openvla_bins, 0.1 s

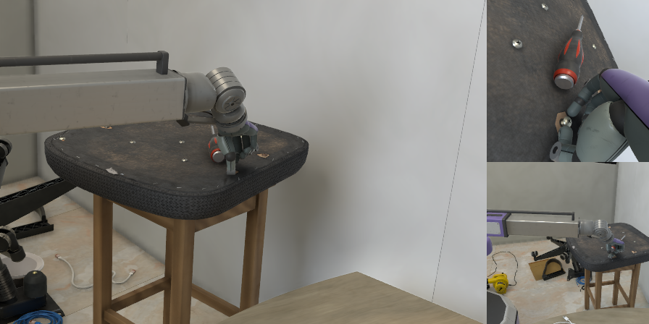R -19 19 1607, 12 94 33, 8 -34 94, 2, tips 18 32 104, 18 63 104, 6 36 86, -9 31 78, -18 32 70. Camera 783, 7 -93 -35

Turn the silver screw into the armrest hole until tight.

128 128 128 128 130 129 0 128 128 128 128 128 128 128 128 128 128 128 128 128 128 128
